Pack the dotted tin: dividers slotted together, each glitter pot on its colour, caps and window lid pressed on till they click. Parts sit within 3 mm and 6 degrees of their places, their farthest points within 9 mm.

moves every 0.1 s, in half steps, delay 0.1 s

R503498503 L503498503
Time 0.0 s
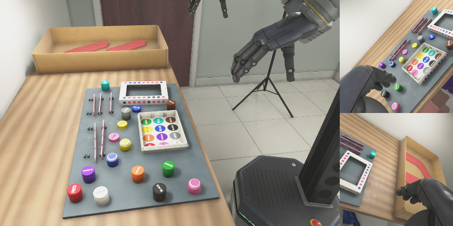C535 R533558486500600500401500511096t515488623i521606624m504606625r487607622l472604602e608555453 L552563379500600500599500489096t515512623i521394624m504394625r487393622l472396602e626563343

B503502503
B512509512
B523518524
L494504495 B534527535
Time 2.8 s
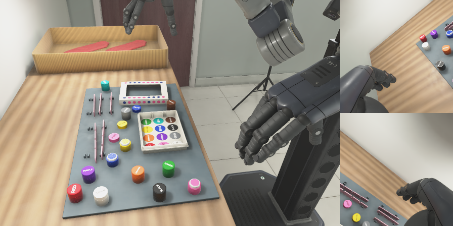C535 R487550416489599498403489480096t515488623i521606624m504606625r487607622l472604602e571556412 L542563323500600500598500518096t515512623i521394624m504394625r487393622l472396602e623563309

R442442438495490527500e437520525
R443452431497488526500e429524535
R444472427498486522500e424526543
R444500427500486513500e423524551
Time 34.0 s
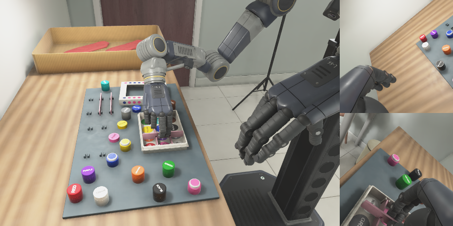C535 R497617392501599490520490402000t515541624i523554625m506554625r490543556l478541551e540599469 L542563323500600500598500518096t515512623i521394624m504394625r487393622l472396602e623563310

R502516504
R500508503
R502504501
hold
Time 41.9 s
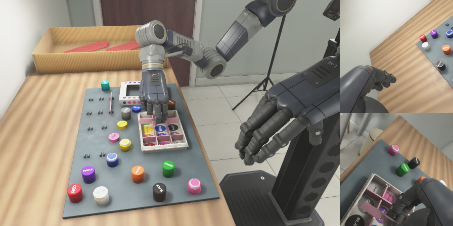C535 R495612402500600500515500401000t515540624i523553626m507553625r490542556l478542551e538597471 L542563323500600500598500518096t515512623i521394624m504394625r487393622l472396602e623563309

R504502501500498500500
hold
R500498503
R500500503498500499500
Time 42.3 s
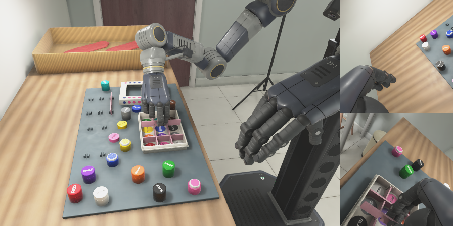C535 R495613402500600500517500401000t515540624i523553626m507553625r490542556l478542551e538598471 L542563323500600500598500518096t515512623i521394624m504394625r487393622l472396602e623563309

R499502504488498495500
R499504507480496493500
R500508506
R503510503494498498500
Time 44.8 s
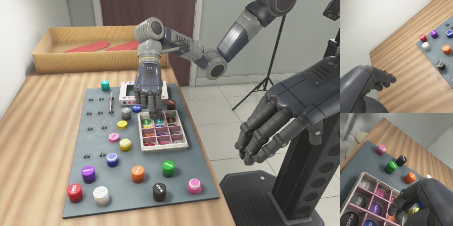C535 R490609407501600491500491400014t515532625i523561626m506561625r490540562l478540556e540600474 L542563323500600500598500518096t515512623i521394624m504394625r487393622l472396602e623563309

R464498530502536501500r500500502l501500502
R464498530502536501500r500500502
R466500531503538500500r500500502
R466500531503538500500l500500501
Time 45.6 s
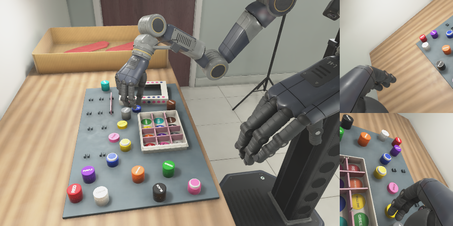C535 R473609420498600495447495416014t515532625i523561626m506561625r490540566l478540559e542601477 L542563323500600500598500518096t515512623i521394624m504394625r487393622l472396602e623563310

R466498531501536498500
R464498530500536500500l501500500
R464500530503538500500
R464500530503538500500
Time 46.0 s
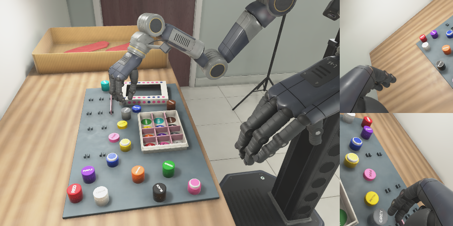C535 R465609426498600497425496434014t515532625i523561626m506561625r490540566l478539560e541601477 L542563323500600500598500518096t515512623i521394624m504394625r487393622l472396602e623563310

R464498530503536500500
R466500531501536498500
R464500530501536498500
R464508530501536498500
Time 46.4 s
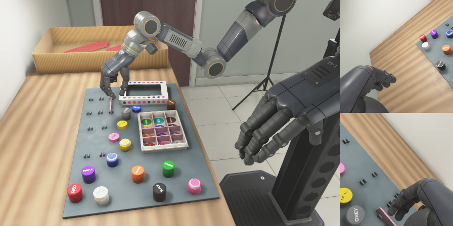C535 R457609433499600499409498458014t515532625i523561626m506561625r490540566l479539560e539599476 L542563323500600500598500518096t515512623i521394624m504394625r487393622l472396602e623563310

R468514528501534498500
R478522520501524498500
R490526512500514500500
R498516506
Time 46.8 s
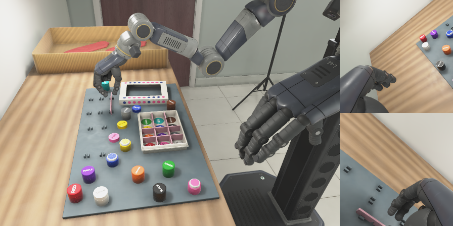C535 R451611438500600500402500479014t515532625i523561626m506561625r490540566l479539560e537597475 L542563323500600500598500518096t515512623i521394624m504394625r487393622l472396602e623563310

hold
hold
R503510503502500501500
R503522503
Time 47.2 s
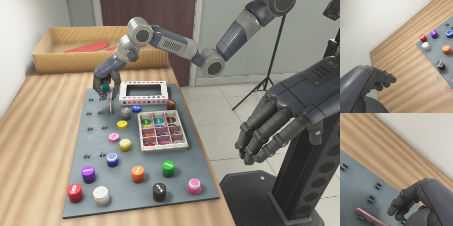C535 R450614439500600500402500483014t515532625i523561626m506561625r490540566l479539560e538598475 L542563323500600500598500518096t515512623i521394624m504394625r487393622l472396602e623563310

R502526501
R502522501t500506500i500495500m500495500
R505514504t500507500
R507506504i500494500m500494500
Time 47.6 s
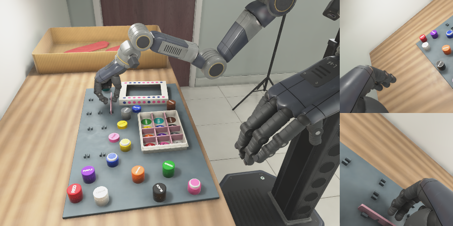C535 R450619439500600500401500483012t515533625i523561626m506561626r490540566l479539560e540600475 L542563323500600500598500518096t515512623i521394624m504394625r487393622l472396602e623563310

Rt500506500i500494500m500494500
Rt500505500i500494500m500494500
Rt500505498i500498499m500498499
Rt501511496i499497498m499497497r500500498l500501498
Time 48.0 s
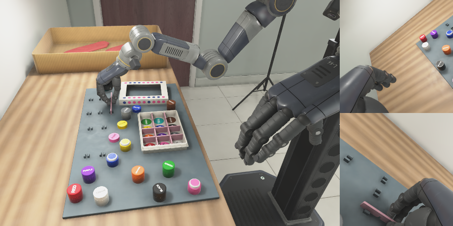C535 R451620439500600500401500483000t515539626i524554626m507554626r490540566l479539560e541601475 L542563323500600500598500518096t515512623i521394624m504394625r487393622l472396602e623563310

Rt502517493i498495497m499495496r500500497l500500497
Rt502517493i498493497m499493496l501500497
R502490501t502516494i498491497m499492496r500500497l501500497
R503476503500498500500r500500497
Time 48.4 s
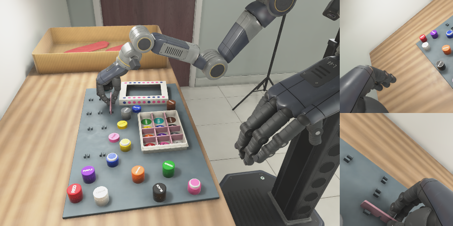C535 R451620439500600500402500483000t515542624i523555626m506555625r490540564l479539557e541601475 L542563323500600500598500518096t515512623i521394624m504394625r487393622l472396602e623563310

R510462498500490500500l500500498
R521452491500480500500m500492496r500500497l500500498
R530456483500470500500
R534472481500466500500r500501497l500501498
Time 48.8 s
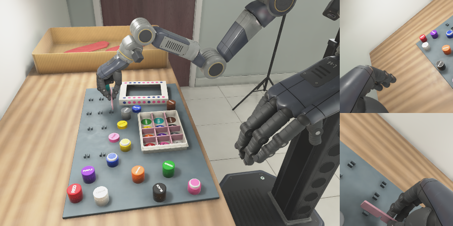C535 R452615438500600501403500478000t515541624i523554626m505554625r490540561l479539555e539599475 L542563323500600500598500518096t515512623i521394624m504394625r487393622l472396602e623563310

R537486481500464500500
R537496481498464499500
R535498480498464499500r500501498l500501499
R535498480500464500500
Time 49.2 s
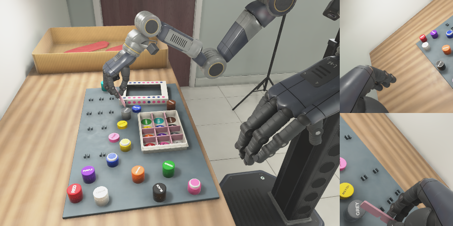C535 R459609434499600501411500453000t515541624i523554626m506554625r490541558l479540553e540600476 L542563323500600500598500518096t515512623i521394624m504394625r487393622l472396602e623563310

R537500481500462500500
R537500481498462499500
R535498483498464499500r500502499l500501499
R535498483500464500500
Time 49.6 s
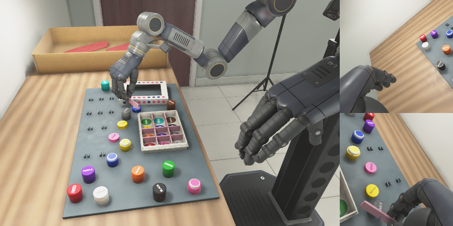C535 R468609428500600500431500428000t515541624i523554626m506554625r490541556l478541552e541601477 L542563323500600500598500518096t515512623i521394624m504394625r487393622l472396602e623563310

R537500481500464500500
R535500480498464499500
R535498480498464499500
R535498480500464500500
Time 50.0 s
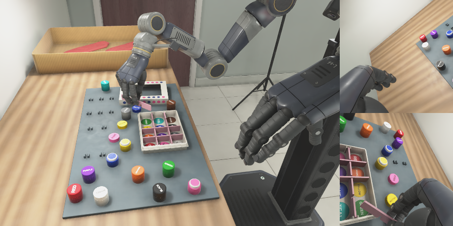C535 R475609424500600500453500412000t515541624i523554626m506554625r490543556l478542551e541601477 L542563323500600500598500518096t515512623i521394624m504394625r487393622l472396602e623563310

R537500481500464500500
R537500481500464500500
R537500481500464500500
R537498481500464500500
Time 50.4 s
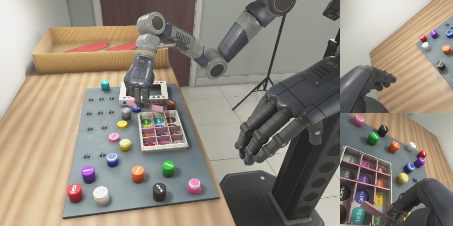C535 R483609419499600500479500402000t515541624i523554626m506554625r490543556l478542551e540601477 L542563323500600500598500518096t515512623i521394624m504394625r487393622l472396602e623563310

R535500480498464499500
R535506480500464497500
R531512485500470500500
R523516491500478500500
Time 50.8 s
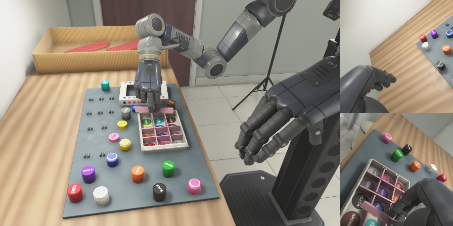C535 R490610414500600500506500400000t515541624i523554626m506554625r490543556l478542551e539599475 L542563323500600500598500518096t515512623i521394624m504394625r487393622l472396602e623563309

R514514496500486500500
R506506500
hold
hold
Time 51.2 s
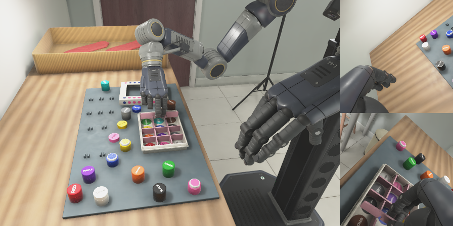C535 R494613412500600501518501402000t515541624i523554626m506554625r490543556l478542551e540600475 L542563323500600500598500518096t515512623i521394624m504394625r487393622l472396602e623563309

R500502503490500494500
R499504504482500490500
R498508506487502494500
R500512503
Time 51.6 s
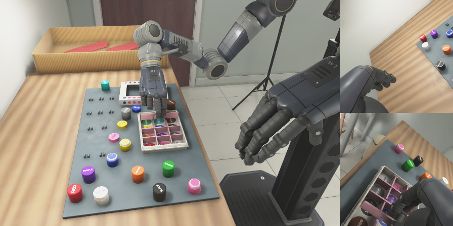C535 R493613412503600494517493402000t515541624i523554626m506554625r490543556l478542551e541601475 L542563323500600500598500518096t515512623i521394624m504394625r487393622l472396602e623563309

R503516503t501515494i499491496
R503518503
R500518503
R500518503
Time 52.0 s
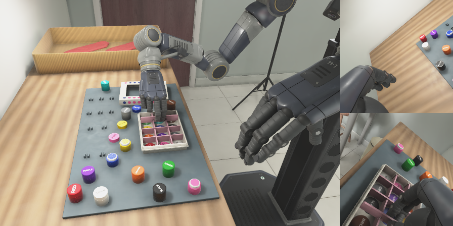C535 R494616412504600492517491402000t515541624i524554625m506554625r490543556l478542551e542602476 L542563323500600500598500518096t515512623i521394624m504394625r487393622l472396602e623563310

R500514503
R502510501
hold
hold
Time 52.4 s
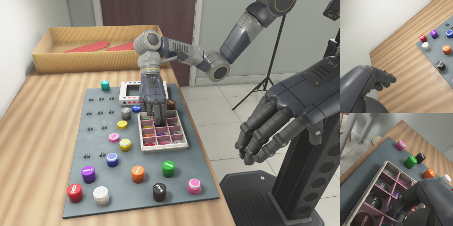C535 R493620412504600492517491402000t515541624i524553625m506554625r490543556l478542551e543603476 L542563323500600500598500518096t515512623i521394624m504394625r487393622l472396602e623563309

hold
Li499500500m500507500r500502500
Li497500500m500533494r500520501l501508504
Li495500500m501556473r501552487l503537506
Li495500500m502552456r502563458l507561486
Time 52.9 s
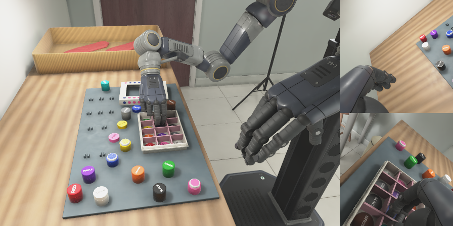C535 R493620412504600492517491402000t515541624i524553625m506554625r490543556l478542551e543603476 L542563323500600500598500518096t515512623i520394624m504404625r488398622l472397603e623563310

Lm502530460r502544447l506556457
Lm501509477r502516459l505528452
Lm501503491r501502485l501504470
Lm500500494r500500498l500499493
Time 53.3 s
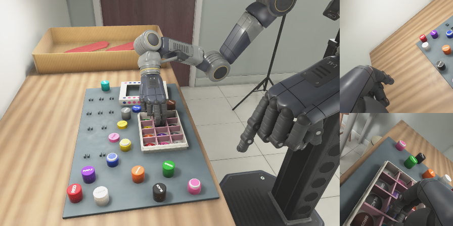C535 R493620412504600492517491402000t515541624i524553625m506554625r490543556l478542551e543603476 L542563323500600500598500518072t515512623i515395624m506456582r489460577l480461579e623563310

Lm500500496r500500498l500500498
Lr500499497l500500498
Ll500500498
Lr500500498
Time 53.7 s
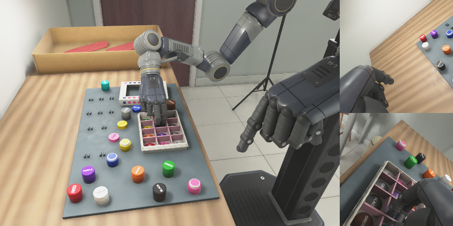C535 R493620412504600492517491402000t515541624i524553625m506554625r490543556l478542551e543603476 L542563323500600500598500518072t515512623i515395624m506456575r490460569l479461561e623563309

Rt502511496i498494498m500495498 L499500504t500495502i500510502
Rt500503499i499498499m500499499 L491508508t500488502i500517502
R500500503t500499500i500501500m500501500 L478520513500502500500t500489501i500516501
R500498503t500498500i500502500m500502500 L462536520500504500500t500488500i500512500
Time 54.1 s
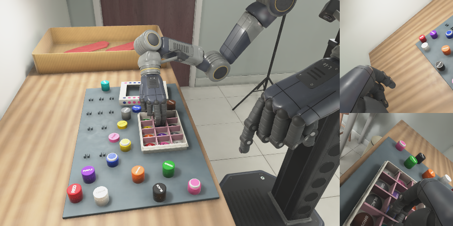C535 R493620412504600492517491402000t515540624i524554625m506554625r490543556l478542551e543603476 L541564324500600500598500517063t515507624i515404626m506457575r490460566l479461560e622563309

R502496501t500497500i500503500m500503500 L448550527500504500500t500491500i500511500
R502490501t500495500i500505500m500505500 L439560532500504500500t500489500i500512500
R500482503t500495500r500499502l500499501 L435564534499506502500t500488500i500511500
R502466504r500498506l501498505 L432564534499506502500t500490500i500505500e456526505
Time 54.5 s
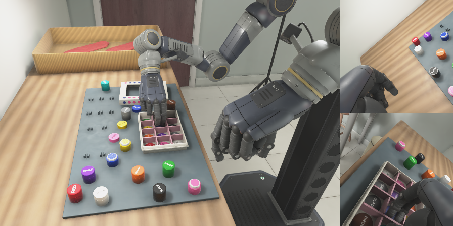C535 R493618412504600492517491402007t514536624i524558625m506559625r490543556l478542551e543602476 L528576330501600501599499514038t515492625i515422626m506457575r490460566l479461560e615568310

R499448507t501496500i500504500m500503500r500498505l500498504 L432566534499506502500t500490500i500503500e455522507
R489428517500506500500t501488500i500512500m500511500r500498504l501498506 L432566534499506502500t500497500i500507499m500500499r500500499l500500499
R476420529500514500500t500486500i500514500m500513500r500498504 L434566536499506502500t501483497i502522495m500500497r500500497l500499498
R460434547502524501500t500489500l501499504 L434564536500506503500t500498499i500503499m500499500r500499500l501500500
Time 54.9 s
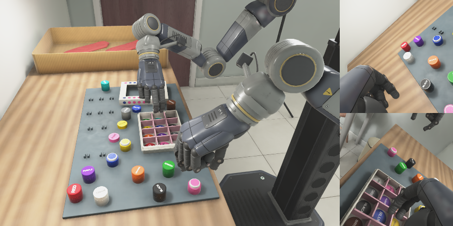C535 R491606415503600492513491401023t515528625i524566625m506566625r490540561l478539556e539599475 L513591337501600500600499509025t515482625i515429625m506457574r490460566l479461559e605574312

R449456561504532501500r500500502 L435564534500504503500i500493501m500500501r500500501l500500501
R442478566504534501500r500500502 L441562529500504500500t499506501e457518516
R441494568503534500500 L454558524500504500500i499493501e467514514
R441498568503536500500r500501502 L472544515
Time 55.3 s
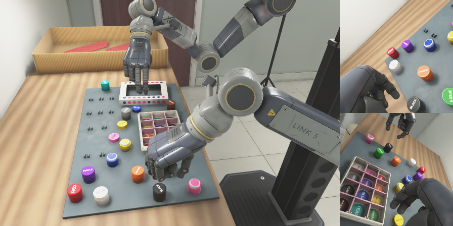C535 R480598427501600494490494401039t515520624i524574625m506574625r491539565l479539559e534595479 L499605344501600500600499505023t515480624i516427625m506457574r490460566l478461560e594579315

R441498568504536501500 L488528508
R441498568504534501500 L497512503499500502500
R441500568504534501500
R441500568504536501500e488484527
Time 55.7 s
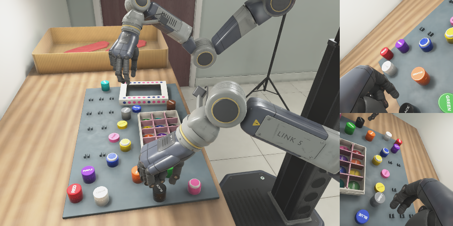C535 R466598442500600496464497407039t515519624i524574625m506574625r491540566l479539559e532593484 L496611345500600500600500505024t515481624i515426625m506457574r490460566l478461560e592582317

R442500566504536501500
R446502561503532500500
R453504552503528500500
R466506537503520500500
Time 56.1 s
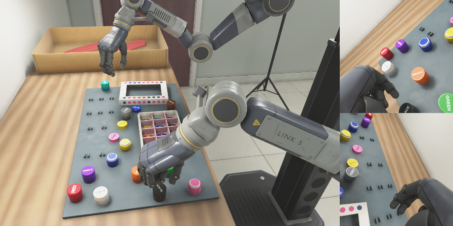C535 R453599456500600499442499419039t515519624i524574625m506574625r491540566l479539559e530590489 L496611345500600500600500505024t515481624i515426625m506457574r490460566l478461560e592582317

R481508523502512501500
R494506510
hold
hold
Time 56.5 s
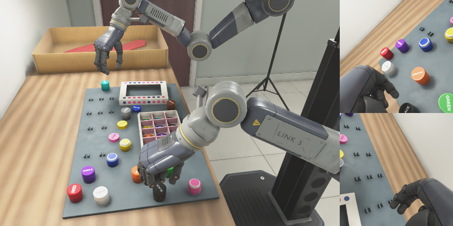C535 R449600460500600499436500423039t515519624i524574625m506574625r491540566l479539559e529588490 L496611345500600500600500505024t515481624i515426625m506457574r490460566l478461560e592582317

R502498501
hold
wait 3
L503510500
L504520498
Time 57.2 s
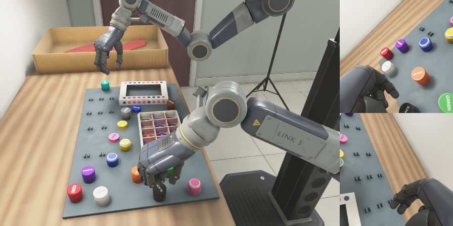C535 R449600460500600500436500423039t515519624i524574625m506574625r491540566l479539559e529588490 L496611345500600500600500505024t515481624i515426625m506457574r490460566l478461560e592582317

L501524498
L500522500t500496500i500504500
L502514501t500495500i500505500
L502506501t500495500
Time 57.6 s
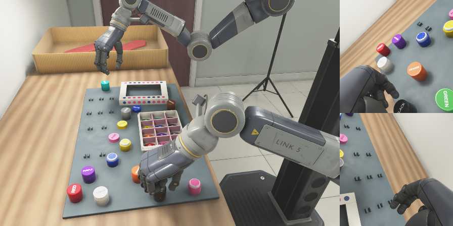C535 R449600460500600500436500423039t515519624i524574625m506574625r491540566l479539559e529588490 L496616345500600500600500505022t515479624i515427625m506457574r490460566l478461560e594584319

Lt500496500i500505500
Lt500496500i500505500
Lt500496500i500505500
Lt500498499i500502499
L502496501t501494498i501506498m500500498r500500498l501500499
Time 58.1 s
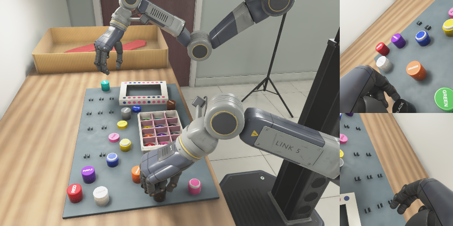C535 R449600460500600500436500423039t515519624i524574625m506574625r491540566l479539559e529588490 L496617345500600500600500505016t515475624i515432626m506457574r490460566l478461560e594585319

L503484503t501490497i501510497m500500497r500500497l501500497
L504468508500502500500t501489498i501511498
L505452528500510500500m500500497r500500497
L507446553500516500500m500500497r500500497l501499497e473474488
